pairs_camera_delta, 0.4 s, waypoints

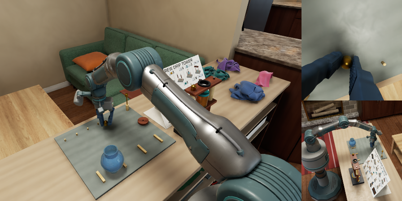R -242 114 1007, 0 83 56, -100 -2 2, 21. Base. Camera 713, 0 -83 -56

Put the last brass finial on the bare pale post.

position x=+127 y=-71 z=-26 rotation rx=-0.5 ry=+0.3 rz=+0.1 grip=-10 | base forward=+0 left=+0 turn_left=+0.0
